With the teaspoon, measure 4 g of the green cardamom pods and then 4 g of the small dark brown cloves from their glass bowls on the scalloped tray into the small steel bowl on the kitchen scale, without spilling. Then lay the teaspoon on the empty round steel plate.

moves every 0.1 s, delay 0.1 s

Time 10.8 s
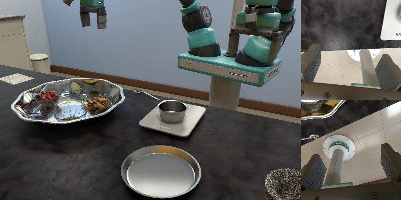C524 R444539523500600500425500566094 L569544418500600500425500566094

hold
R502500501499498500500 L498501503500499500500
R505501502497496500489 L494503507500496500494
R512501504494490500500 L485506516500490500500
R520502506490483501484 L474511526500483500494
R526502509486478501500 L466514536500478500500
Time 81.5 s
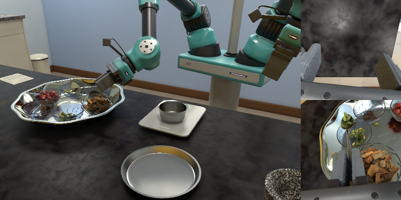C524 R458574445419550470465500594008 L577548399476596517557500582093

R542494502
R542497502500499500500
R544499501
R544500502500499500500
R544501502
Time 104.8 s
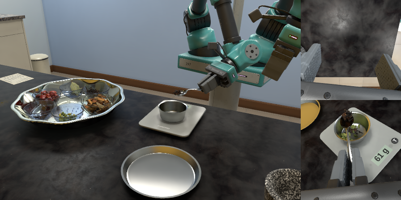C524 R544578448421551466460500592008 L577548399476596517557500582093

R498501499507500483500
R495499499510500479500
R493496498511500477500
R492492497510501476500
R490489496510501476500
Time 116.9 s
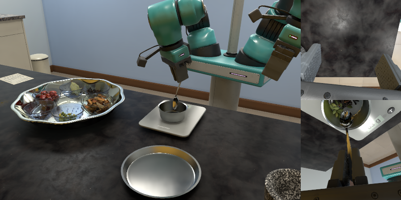C524 R526566440531594514460499592008 L577548399476596517557500582093

R518489510489500524500
R514490513488500526500
R501493517490502521500
R483495521492504512500
R465498526494505504500
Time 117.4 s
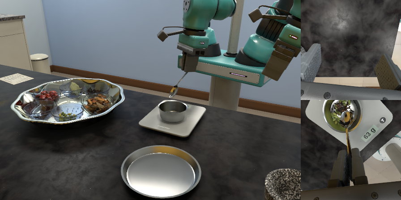C524 R530561448489599495463500593008 L577548399476596517557500582093

R454499529496506499500
R448499531497507497500
R447499532497507497500
R448499531497506497500
R447499531497507497500
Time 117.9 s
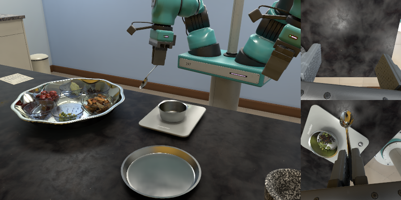C524 R508561462489599489473508596008 L577548399476596517557500582093

R447499531497507497500
R448500530497507496500
R453504527496509495500
R459508523495511495500
R466511518494513494500
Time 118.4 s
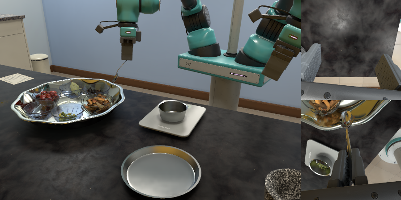C524 R480561479495599484487516598008 L577548399476596517557500582093

R472513514493513494500
R480511510495510495500
R489507505497506497500
R495503502498503499500
hold
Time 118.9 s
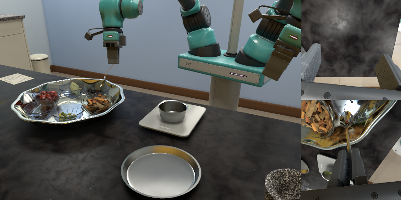C524 R467567485500597474509526596008 L577548399476596517557500582093

hold
hold
R501504499501501500500
R501509498501501501500
R502517497502502503500
R503523497502502505500
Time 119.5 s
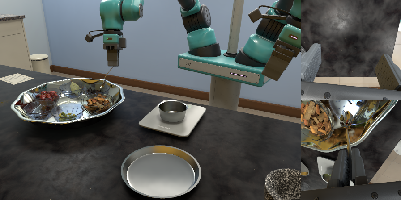C524 R467570485499597475510525596008 L577548399476596517557500582093

R503523498501502506500
R502519500500501506500
R501517502499500506500
R499515504498500506500
R496512506498500507500
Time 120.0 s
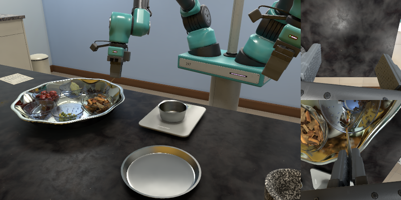C524 R468581485487596476510525596008 L577548399476596517557500582093

R496511507497500508500
R495508508498499508500
R495507509500498507500
R495505508505493506500
R494504507511489506500
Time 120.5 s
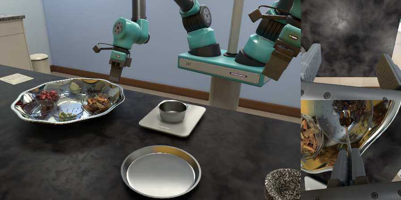C524 R466585488475593474505528596008 L577548399476596517557500582093

R495503506515486507500
R496502506517485508500
R496500506513488509500
R496499506508492509500
R496499507503496509500
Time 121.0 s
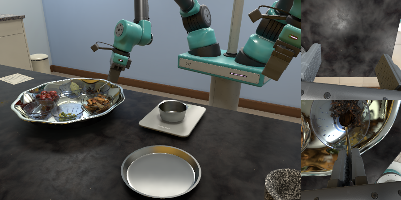C524 R463586492465593490478502597008 L577548399476596517557500582093

R497499506499499510500
R500498503497500511500
R504497500497500511500
R506497498497500512500
R508498497496500514500
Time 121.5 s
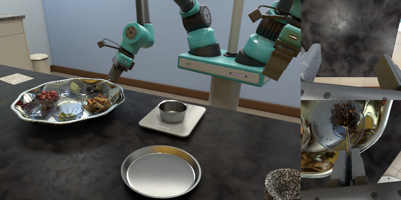C524 R463585494449585488475499597008 L577548399476596517557500582093

R509498497496500515500
R508497497496500516500
R507494497496500515500
R506490496496500512500
R504486496497500509500
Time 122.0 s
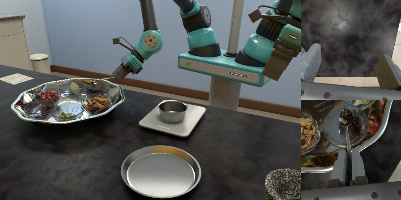C524 R467583492427565482476500597008 L577548399476596517557500582093

R503483497499500506500
R502485498500500503500
R502491499500500501500
R501496500
hold
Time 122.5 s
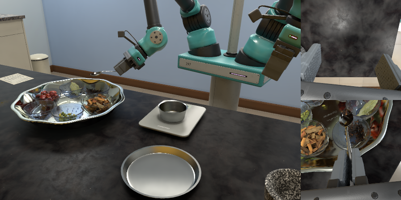C524 R469576491422559481475499597008 L577548399476596517557500582093

R499500500
hold
hold
hold
R502500499
R505500497
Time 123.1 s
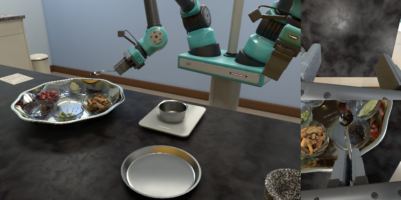C524 R469576491422559481476499597008 L577548399476596517557500582093

R512500494499499501500
R518499490499498501500
R526499486500498501500
R531500483500497501500
R536500480500497500500
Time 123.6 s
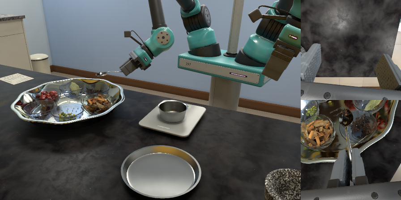C524 R475575488422558479474500597008 L577548399476596517557500582093

R537500479500497500500
R537500479500496500500
R537501480500496500500
R537501479500497500500
R538501479500497500500
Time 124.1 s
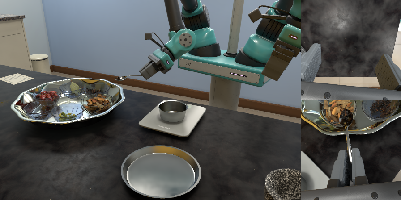C524 R496576476423558474467500595008 L577548399476596517557500582093

R537501479500497500500
R538501479500497500500
R538502478500497500500
R538501478
R538502477500498500500
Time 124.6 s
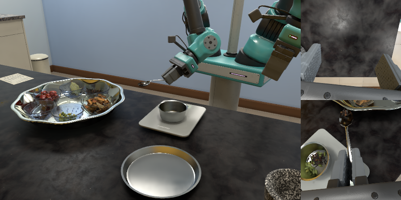C524 R516576464424558470462499593008 L577548399476596517557500582093

R538502477
R537502478
R535502479
R528502483
R523501487
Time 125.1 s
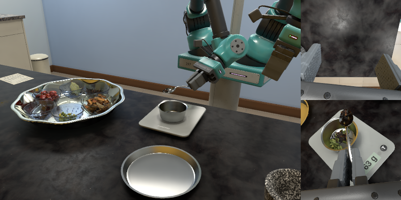C524 R535577453425558468461499592008 L577548399476596517557500582093

R514500492
R507500495
R502500498
hold
hold
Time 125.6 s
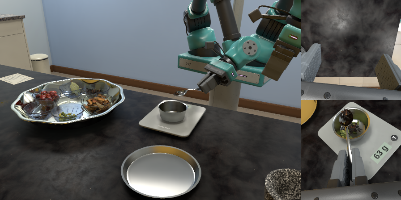C524 R543578448425558468461499592008 L577548399476596517557500582093

R500500500501500498500
R500501500502500495500
R499501499504500490500
R497500499507500484500
R495498499509500480500
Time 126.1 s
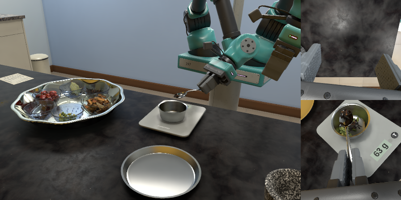C524 R544578448428563470461499592008 L577548399476596517557500582093

R494496498510500479500
R492492497510500478500
R491490496510501477500
R489489495510501478500
R488490495510500478500
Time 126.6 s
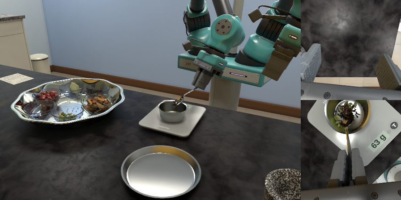C524 R540575446462591485461499592008 L577548399476596517557500582093

R487490495510500478500
R487490494510500478500
R485491494510500477500
R485492494510500477500
R485493494509499479500
